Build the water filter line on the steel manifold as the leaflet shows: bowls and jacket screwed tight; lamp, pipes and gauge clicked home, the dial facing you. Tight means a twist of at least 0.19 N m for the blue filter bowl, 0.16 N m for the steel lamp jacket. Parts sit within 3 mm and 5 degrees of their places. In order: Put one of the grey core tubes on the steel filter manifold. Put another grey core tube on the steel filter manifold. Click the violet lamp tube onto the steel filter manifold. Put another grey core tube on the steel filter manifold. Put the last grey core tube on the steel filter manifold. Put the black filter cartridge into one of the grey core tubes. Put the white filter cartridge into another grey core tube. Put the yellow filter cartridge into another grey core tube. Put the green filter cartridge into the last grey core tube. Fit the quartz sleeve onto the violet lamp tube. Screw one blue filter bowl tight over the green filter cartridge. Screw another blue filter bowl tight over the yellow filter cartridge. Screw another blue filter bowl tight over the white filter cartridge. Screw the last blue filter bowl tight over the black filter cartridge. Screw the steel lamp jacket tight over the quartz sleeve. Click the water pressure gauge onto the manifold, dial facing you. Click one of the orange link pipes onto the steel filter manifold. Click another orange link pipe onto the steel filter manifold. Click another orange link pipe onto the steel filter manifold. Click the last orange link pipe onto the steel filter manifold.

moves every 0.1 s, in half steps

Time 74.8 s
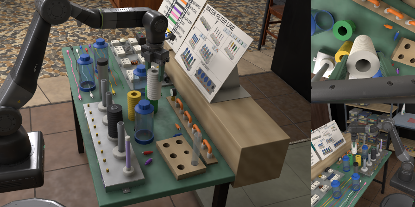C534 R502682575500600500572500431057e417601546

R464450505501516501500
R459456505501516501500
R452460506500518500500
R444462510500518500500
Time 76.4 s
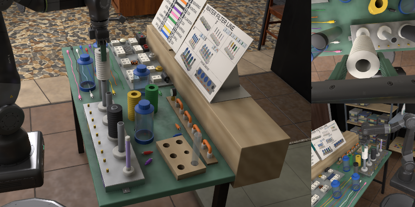C534 R449667584500600500532500405057e377586530

R497512500
hold
hold
hold
R501504499
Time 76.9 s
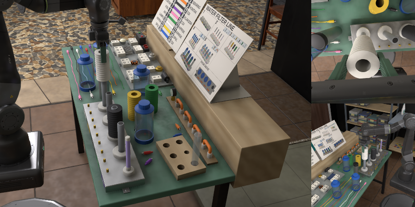C534 R449669584500600501532500405057e378586530

R501512499
R500516500
R500514500
R499514499
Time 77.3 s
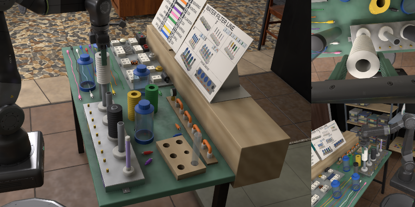C534 R450672584500600500532500405057e378586531

R499518499
R499530499
R500544500
R500562497
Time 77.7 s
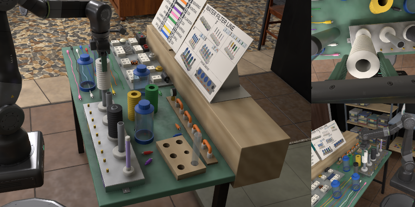C534 R450680584500600500532500405057e380587533

R500572497
R499568499
R499560499
R499548499
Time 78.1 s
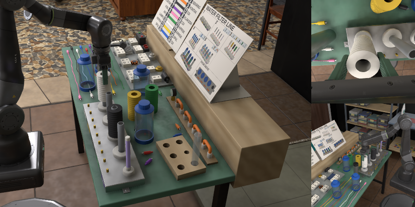C534 R449695584500600500532500405057e385588538

R499538499
R499526499
R499520499
R500516497
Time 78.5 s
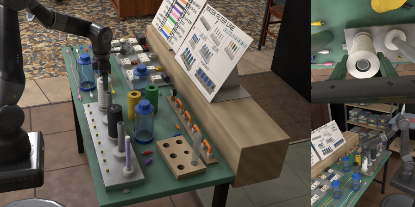C534 R449701584500600500532500405057e387589540

R500512497
R499506499
hold
hold
R499500499500502500519
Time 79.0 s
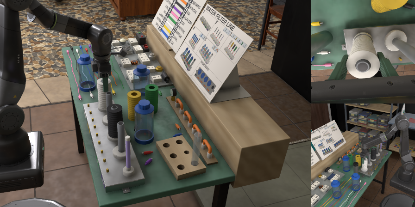C534 R449703584500600500532500405057e388589541

hold
hold
hold
hold
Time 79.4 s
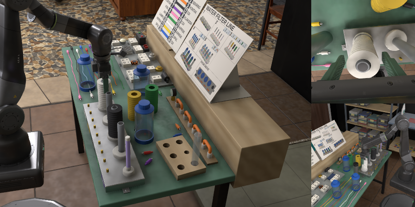C534 R449703584500600500532500405076e388589541

hold
R500484500
R500468500
R500456497
R503452497500500500504
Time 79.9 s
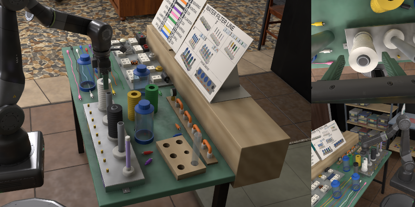C534 R450697584500600500532500405076e386588539

R514458495
R533470492
R557480489
R577488487
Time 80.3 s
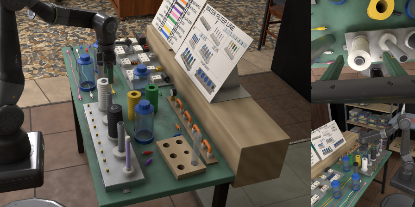C534 R457690583500600500531500405080e388589538

R584494483
R582498483
R570508485
R559518487
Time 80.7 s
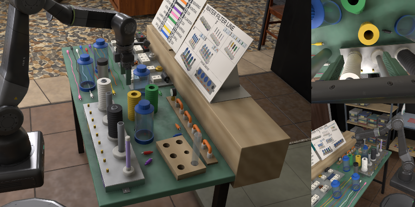C534 R475690580500600500532500405080e399593543

R543526491
R526530493
R513528496
R503522497
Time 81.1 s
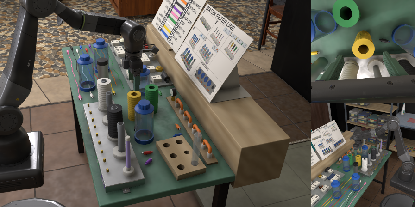C534 R482696578500600500532500405080e406596545

R499510499
hold
R499498499
hold
R499500499
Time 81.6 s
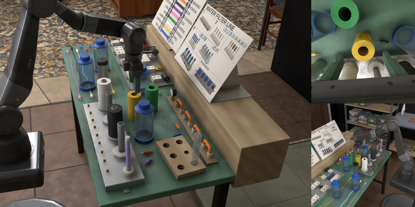C534 R482698578500600500532500405080e406596546

R499512499
R497526497
R497540497
R499550499
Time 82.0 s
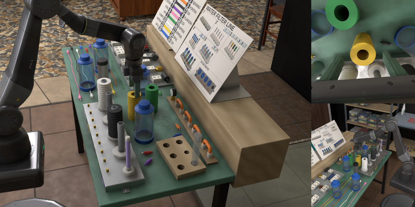C534 R482705578500600500532500405080e408597547

R499548499
R497540500
R497528500
R499520499
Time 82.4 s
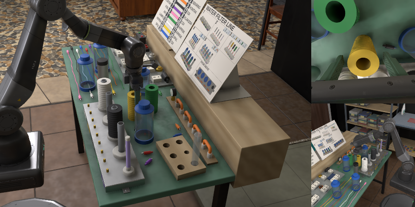C534 R482713578500600500532500405080e412600550

hold
hold
R497498497500502500474
hold
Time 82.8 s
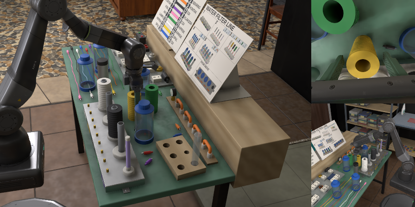C534 R482714578500600500531500405078e413600550

hold
hold
hold
hold
R497484500500500500495
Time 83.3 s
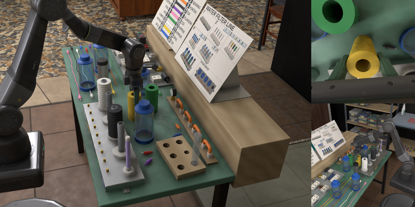C534 R482714578500600500531500405057e413600550

R497468500
R499446499
R499428499
R499412499
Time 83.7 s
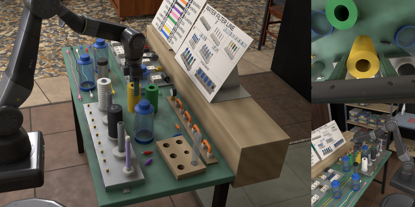C534 R482701578500600500531500405057e408597547

R496406496
R492408494
R488416490
R482422486
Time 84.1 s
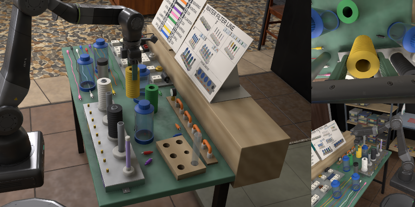C534 R480681577500600500531500405057e401593542

R477426480
R471436477
R466446474
R462454470
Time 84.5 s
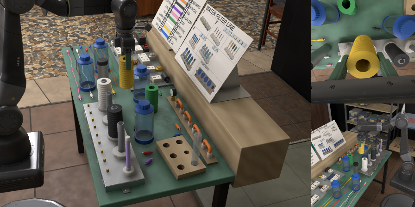C534 R473668572500600500531500405057e392589536

R458462465
R452470462
R448476461
R452488462
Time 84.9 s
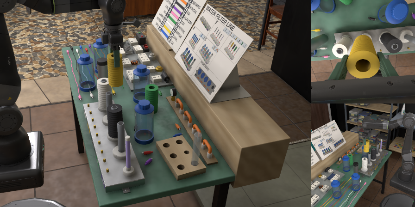C534 R463662564500600500531500405057e381586528

R460502468
R471516477
R482524486
R492524494
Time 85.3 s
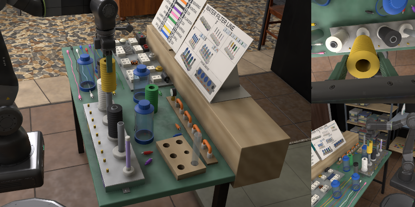C534 R458666559500600500531500405057e375585524

R494520497
R497512500
hold
hold
hold
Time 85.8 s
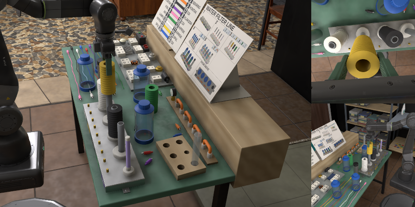C534 R458668559500600500531500405057e376585524

R500504500
R500512503
R500514503
R500514500
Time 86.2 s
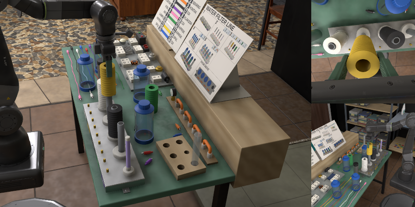C534 R458671560500600500531500405057e376585525

R499516499
R499520499
R499534499
R499548499
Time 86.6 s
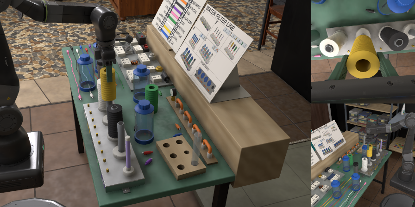C534 R458678560500600500531500405057e378586526

R500562500
R500570500
R499568499
R499558499
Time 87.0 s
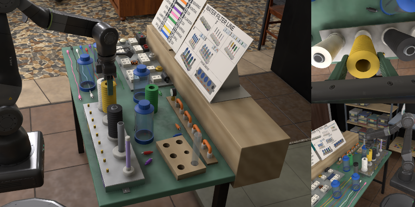C534 R458692560500600500531500405057e383587529

R499546499
R499536499
R499526499
R499520499
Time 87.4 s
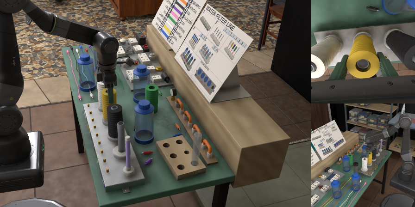C534 R458700559500600500531500405057e387588532

R499514499
R500512500
R500508500
hold
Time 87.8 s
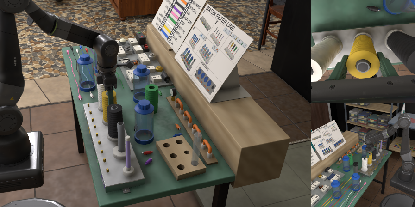C534 R458702560500600500531500405057e389588533

hold
R499500499499500499519
hold
hold
hold
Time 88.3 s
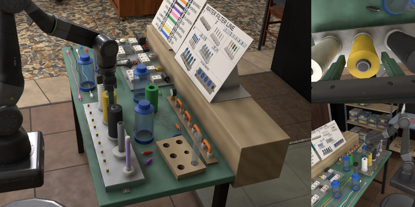C534 R458702559500600500531499405076e389588533

hold
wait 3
R499484499
R499466499
R500454500
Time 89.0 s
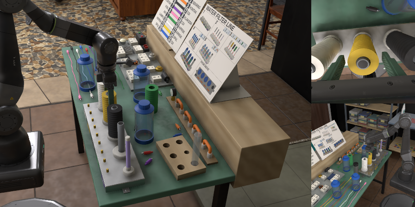C534 R458699559500600499531499405076e387587532

R503452503500500500503
R514460509500502500500
R530470521500504500500
R552480539501510501500
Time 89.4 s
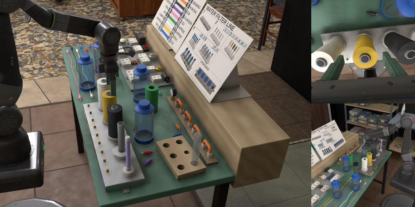C534 R461690562501600499529499404079e386587531

R568486554501518501500
R581490562500522500500
R583490565501522499500
R582490563501522499500
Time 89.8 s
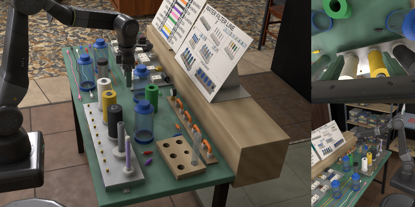C534 R478688575500600500514500401079e400593541

R579490560501522499500
R571492554501520499500
R560494545501516499500
R546500536501510499500
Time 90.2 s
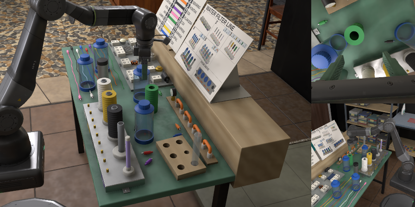C534 R494686588500600500499500400079e413601551

R537506529500506500500
R525512518
R511514509
R501508501501500499500
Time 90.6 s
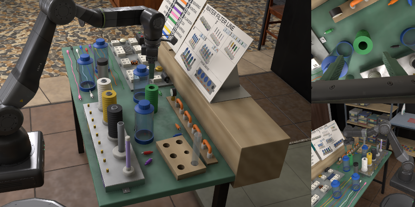C534 R500689593500600500497500400079e419606555

R499502499
hold
hold
R499512499
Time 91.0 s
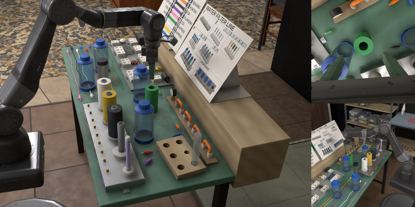C534 R500689593500600500497500400079e419606555

R497528497
R500546497
R500560497
R499564499
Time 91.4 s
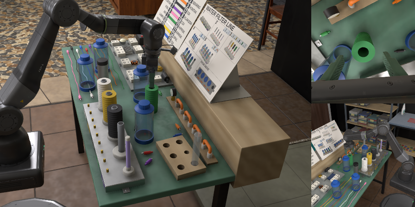C534 R500701592500600500497500400079e421608556

R497560497
R497550497
R497542497
R499530499
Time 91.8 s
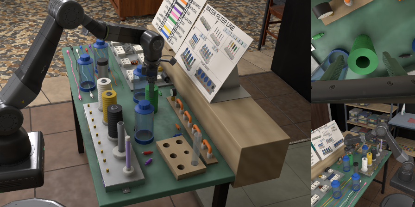C534 R500712592500600500497500400079e424611559

R499520499
hold
hold
R499498499500500497475
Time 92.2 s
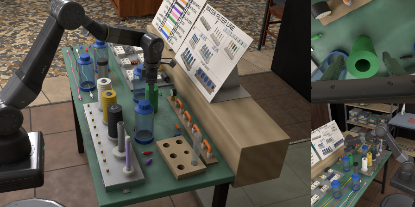C534 R500714592500600500497500400079e425611559

hold
R499498499500500500500
hold
hold
hold
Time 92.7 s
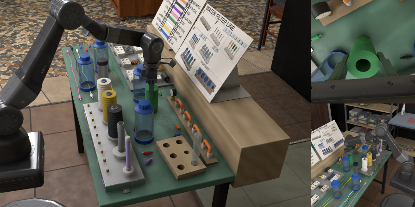C534 R500714592501600500497500400057e425611559

R499484499500500500495
R499466499
R497444500
R499426499500498500500
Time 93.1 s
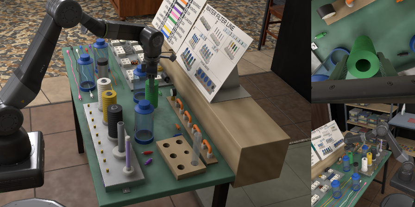C534 R500705592501600500497500400057e423609558

R497418497500496500500
R499418499500494500500
R499426496500494500500
R496436493500494500500
